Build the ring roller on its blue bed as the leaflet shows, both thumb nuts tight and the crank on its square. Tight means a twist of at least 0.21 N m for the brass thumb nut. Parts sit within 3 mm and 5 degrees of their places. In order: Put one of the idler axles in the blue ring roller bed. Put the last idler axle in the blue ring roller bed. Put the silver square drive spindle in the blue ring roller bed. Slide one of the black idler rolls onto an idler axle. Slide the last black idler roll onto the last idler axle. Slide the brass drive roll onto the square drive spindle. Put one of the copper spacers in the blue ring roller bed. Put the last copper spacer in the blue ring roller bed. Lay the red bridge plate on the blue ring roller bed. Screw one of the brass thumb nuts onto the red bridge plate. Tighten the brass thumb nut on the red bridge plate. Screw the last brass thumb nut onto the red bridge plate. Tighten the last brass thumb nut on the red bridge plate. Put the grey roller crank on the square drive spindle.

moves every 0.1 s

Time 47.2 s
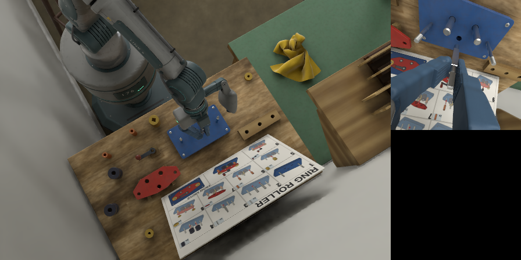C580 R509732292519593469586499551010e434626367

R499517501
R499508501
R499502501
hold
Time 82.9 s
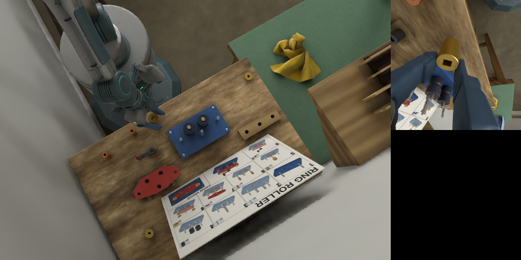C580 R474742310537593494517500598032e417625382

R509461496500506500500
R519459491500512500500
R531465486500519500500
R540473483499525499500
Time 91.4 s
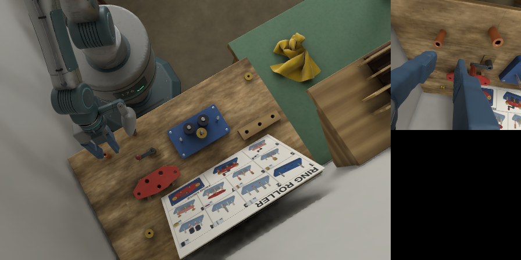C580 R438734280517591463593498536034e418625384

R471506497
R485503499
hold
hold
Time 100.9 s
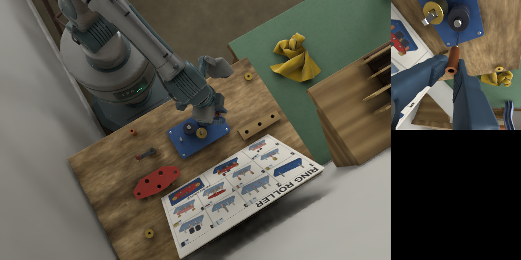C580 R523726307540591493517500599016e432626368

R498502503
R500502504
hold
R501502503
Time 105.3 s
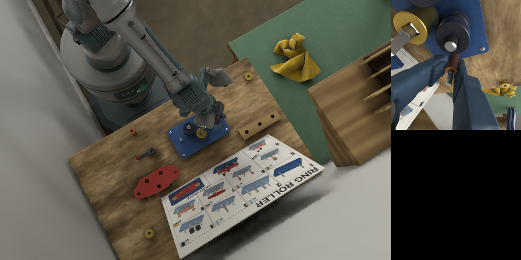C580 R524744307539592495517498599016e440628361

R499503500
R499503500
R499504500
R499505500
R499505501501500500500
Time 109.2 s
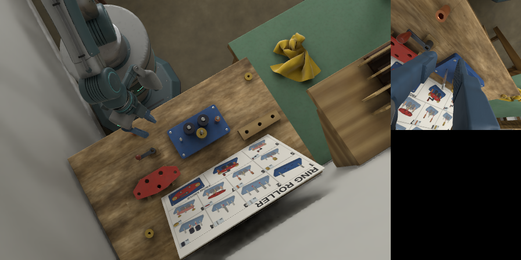C580 R466732301533593485544499590034e416625388

R455510495500506502500
R465508496500505503500
R475506498500504503500
R487503500
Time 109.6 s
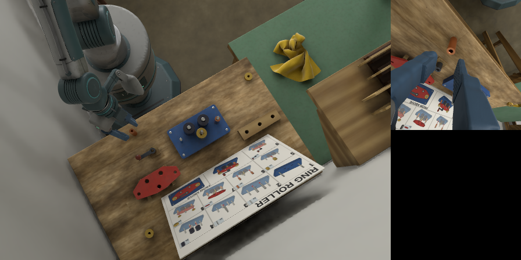C580 R452735300530594483550499587034e417625390

hold
hold
R499499500500500500500
R499499500
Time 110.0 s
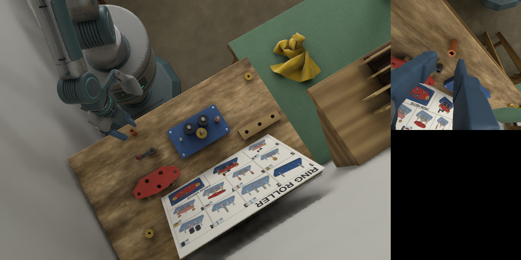C580 R452735299530594483550500587034e417625390

hold
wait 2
R500499502
hold
hold
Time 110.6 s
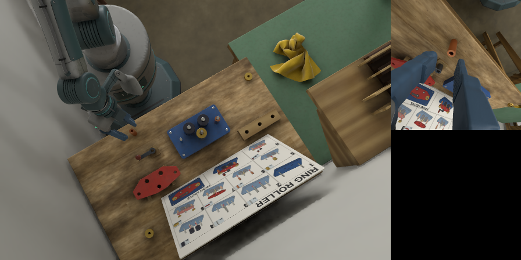C580 R452735300530594483550500587034e417625390

hold
R502509500
R503519499
R504524498
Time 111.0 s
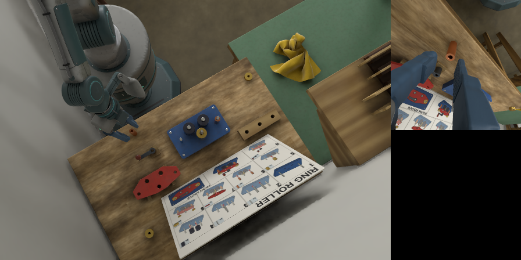C580 R453741299530594484550499587034e418625386

R504523497
R503520497
R501515497
R500507499
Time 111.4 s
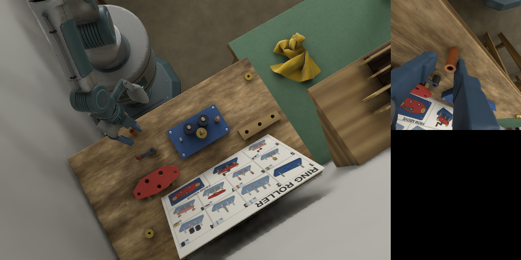C580 R454749297530594484550500587034e419625378

hold
hold
R500499501500500500473
hold
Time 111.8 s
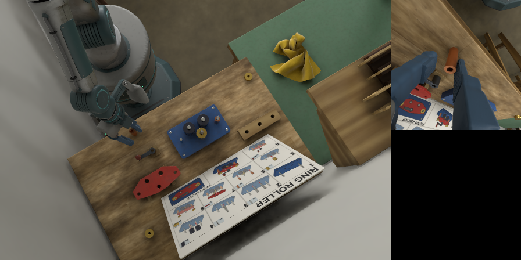C580 R454749298530594484550500587031e420625377

hold
hold
hold
hold
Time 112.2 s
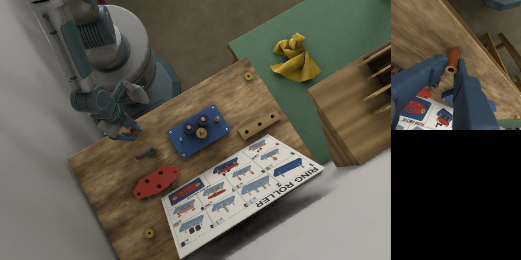C580 R454749297530594484550500587017e420625377

R500490501
R501481501
R506474500
R515472498500501500500
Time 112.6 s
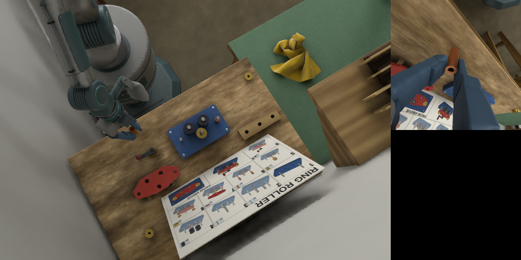C580 R455743297530594483550500587017e418625382

R529471494500502500500
R540472492500503500500
R546473491500503500500
R548473491500502499500
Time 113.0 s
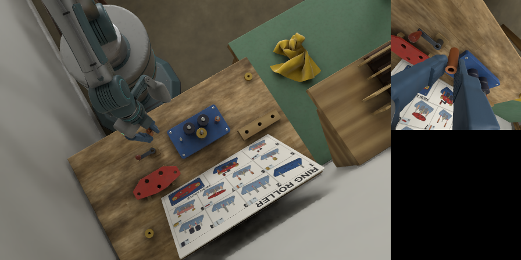C580 R473730293527595482554500584017e418625381

R548472491499502498500
R546473491499503498500
R539479493500503499500
R531487494
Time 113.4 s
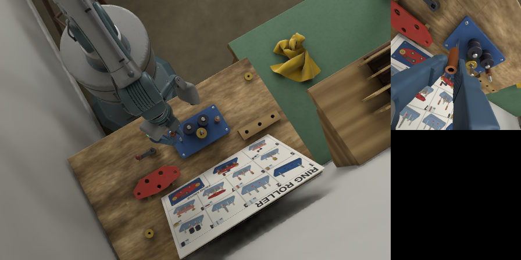C580 R492721290527594481557500582017e422625375

R517500497
R505509499
R499509501
hold
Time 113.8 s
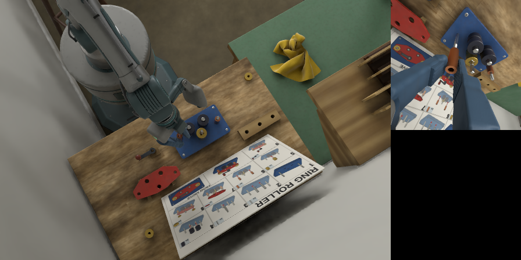C580 R494723289528594481557500582017e425625372

hold
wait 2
R499500501
R499502501
R499504501
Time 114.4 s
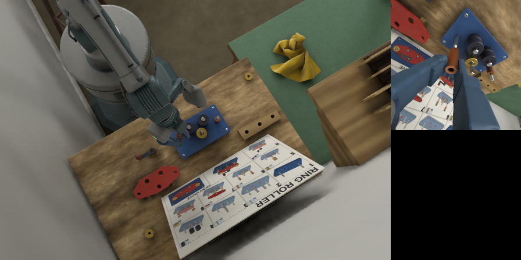C580 R494724289528594481557500582017e425625372

R499504501
R499504501
R500504501
R500505501500501500500
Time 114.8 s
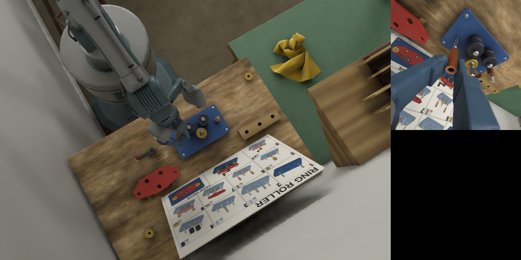C580 R494725289528594480557500582017e425625371

hold
R500499500500500500500
hold
hold
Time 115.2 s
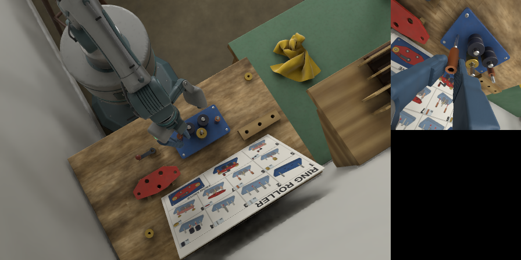C580 R494726289528594480557500582017e425625371

hold
hold
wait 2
R499500502501500500500
R499501502
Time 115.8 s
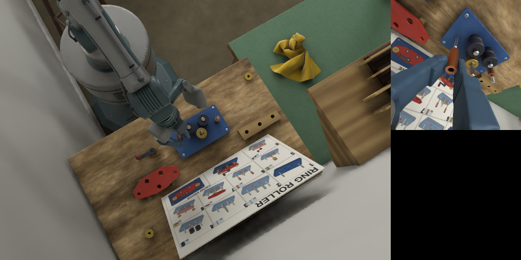C580 R494725289528594480557500582017e425625371

R499503501
hold
hold
hold
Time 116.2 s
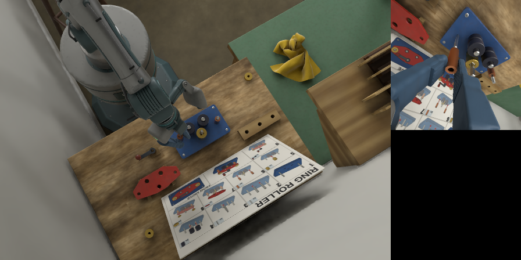C580 R495726289528594480557500582017e425625371

hold
R499501502500500500500
R499502501
R500503501500500500500
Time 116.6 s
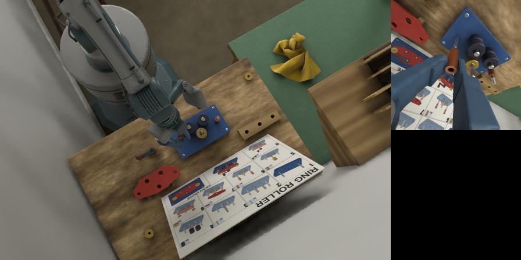C580 R495727289528594480557500582017e425625371

R500503501499500499500
R499503501
R499503501
R500503501
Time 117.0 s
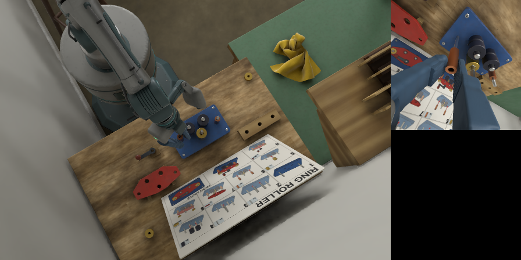C580 R495729289529593479557501582017e425625370

R500504501
R499504501
R499504501499499500500
R500504501
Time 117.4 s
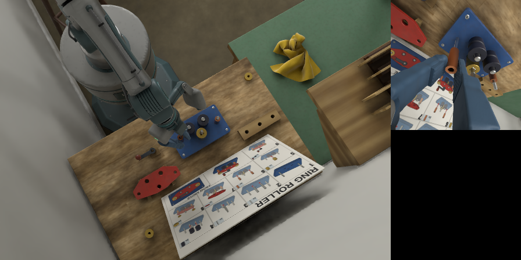C580 R495731289529593479557501582017e426625370

R500504501
R500504500
R500504501
R500502500
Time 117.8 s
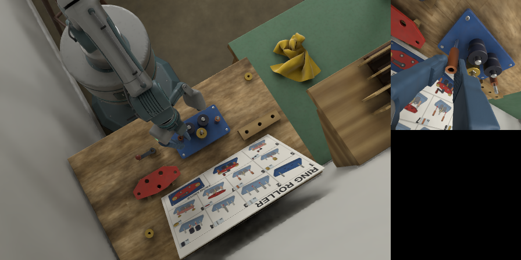C580 R495733288529593479556501583017e427625369

R499502500
R499502500500500500500
R500502501
R500501501
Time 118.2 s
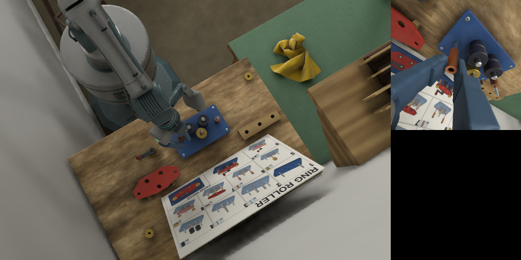C580 R495735288529594479556501583017e427625368

R499502501500500500500
R499503501
hold
R500501501500500501500
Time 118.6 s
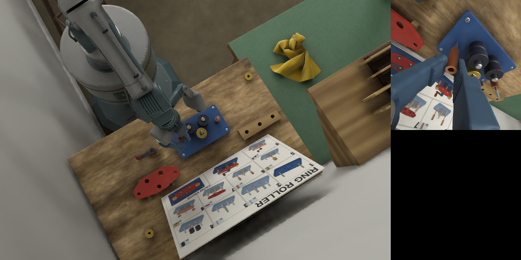C580 R495736288529594479556501583017e428626367

R500502501
R500503501
R499502501
R499503501500500500500
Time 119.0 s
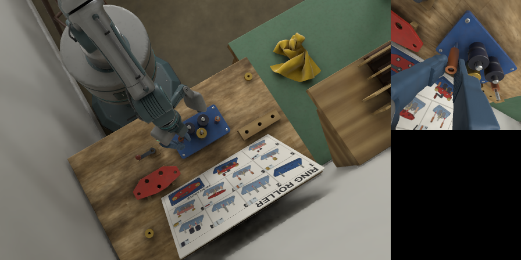C580 R495737288528594480556501583017e428626366

hold
R499501501
R499501501
R500502501501500500500
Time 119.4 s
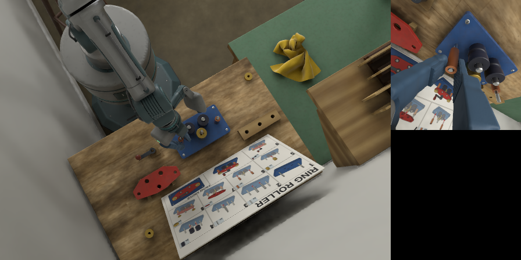C580 R495738288528594480556501583017e429626366

R500503501
R499502501
R499502501
R500503501
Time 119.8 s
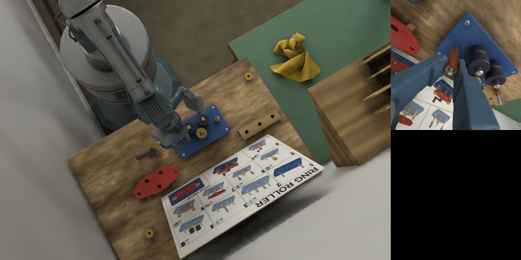C580 R494740288528594481556500583017e429626365

R500504501
R499504501
R499503501
R500503500
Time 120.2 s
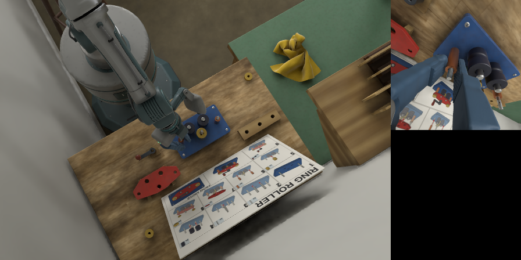C580 R494742288528594481556500583017e430626364

R500503501
R500504501
R499504501
R500504501
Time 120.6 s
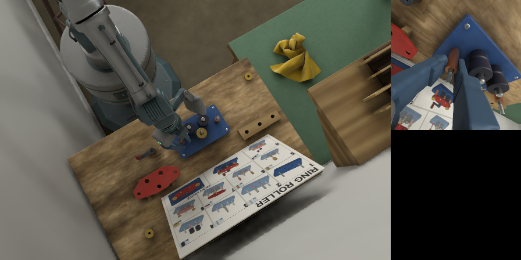C580 R495744288528594481556500583017e431627363

R500504500
hold
hold
R499504501
hold
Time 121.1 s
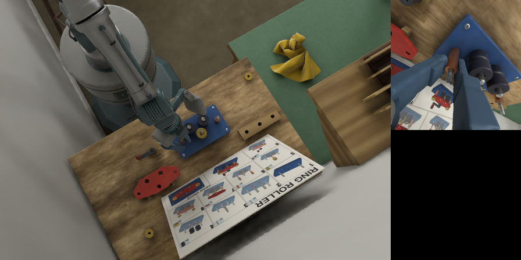C580 R495744288528594481556500583017e431627362

R499504501501500500500
hold
R499499501500500500500
hold
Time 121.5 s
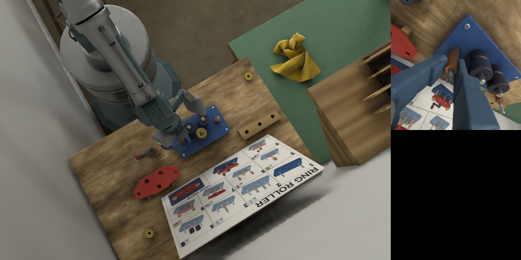C580 R494744288528594481556500583017e431627362

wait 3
R500499501500500500510
R500499501500500500508
hold
hold
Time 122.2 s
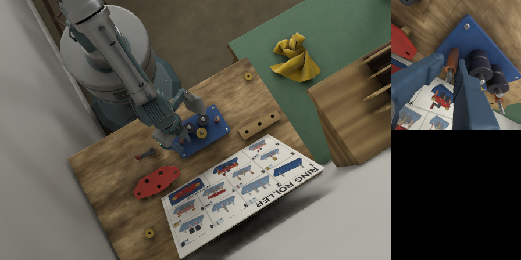C580 R495744288528594481556500583025e431627363

hold
hold
R499490501
R500480502
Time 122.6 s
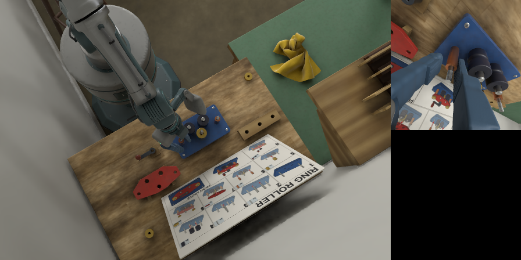C580 R495742289528594481556500583025e431626363

R500471502
R498467500500498501500
R489468492503488503500
R480475483505477505540
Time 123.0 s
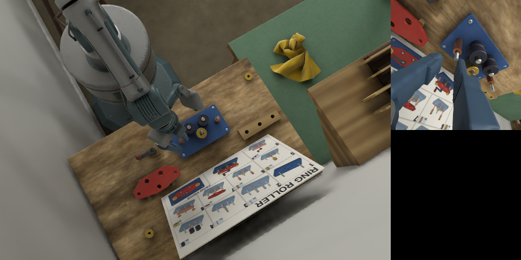C580 R492729287527595487546499589025e427626367

R472492476507468508540
R468507473507463510540
R466515470506462512540
R465516470504462513538
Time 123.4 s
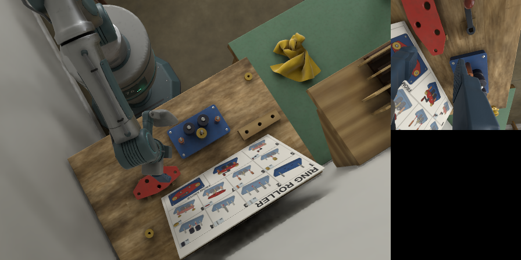C580 R479731274515599507495493600074e432629352

R466515472502463513500
R468513474501467512500
R475509479500474510500
R483506485499482507500
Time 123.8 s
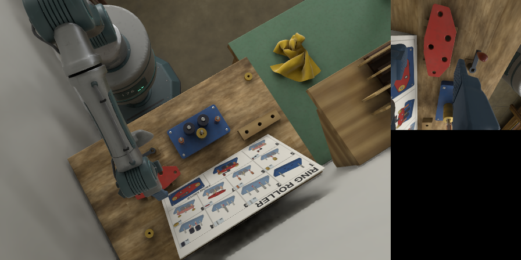C580 R467736264496599512454488588077e436634339

R491503493499491504500
hold
hold
R500500501
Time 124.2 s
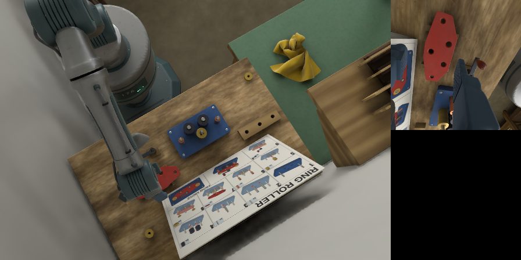C580 R466737263494599511450488586077e437635337

hold
hold
R500508502
R500518502
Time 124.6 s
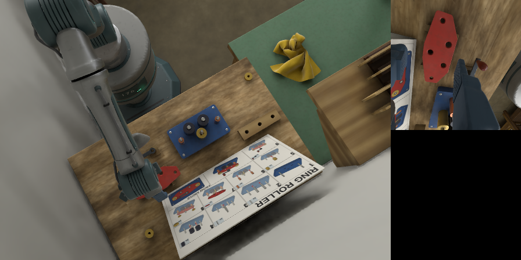C580 R466740263493599511450487586077e437635337

R501526501
R501528501
R501524501
R501516500
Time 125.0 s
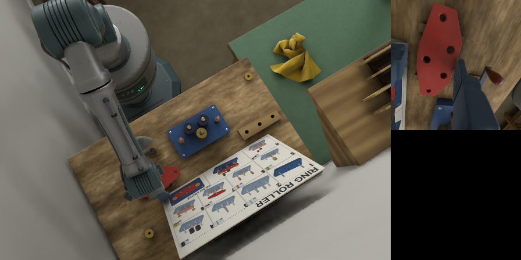C580 R466751263493599511450487586077e439638333

R500507501
R500502501
hold
R500499500500500500475
hold
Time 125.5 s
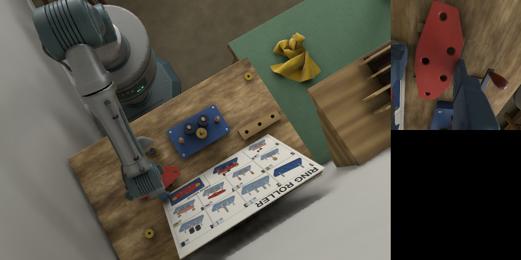C580 R466752263493599511450487586077e439639331

hold
hold
hold
hold
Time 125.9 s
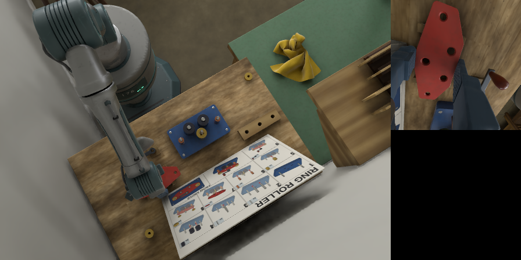C580 R466752263493599511450487586065e439639331

hold
hold
R500490502
R500480502
R500471501
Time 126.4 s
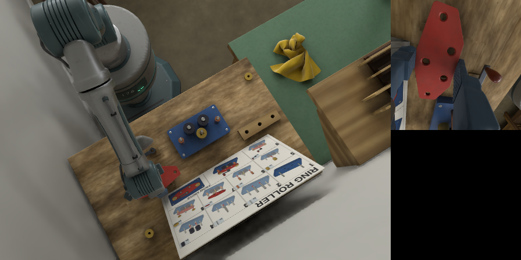C580 R467747263493599511450487586065e439638333

R500466501
R503458504
R507455511
R517463523
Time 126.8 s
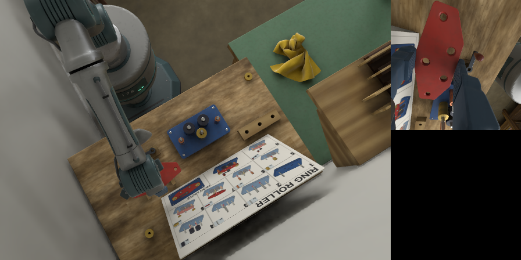C580 R469730266493599511450488586065e436634340

R526475534
R532486540
R534492542
R534494543500499499500
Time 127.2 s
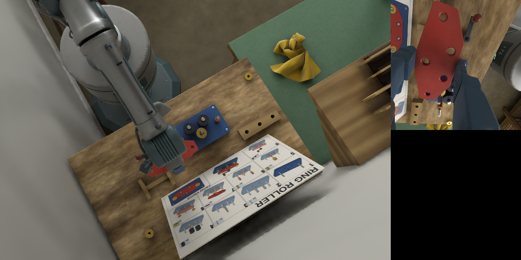C580 R483725283493599510450487586065e437630350

R533494543
R533495543
R532496540
R527499534
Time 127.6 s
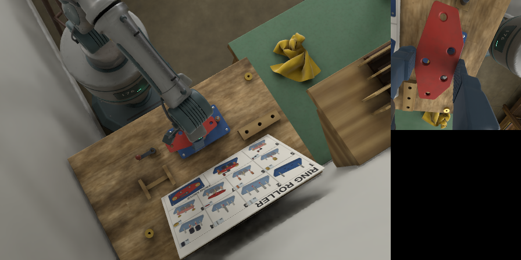C580 R496724300493599510449488585065e438629358

R520502526
R511508514
R503512505
R499509501
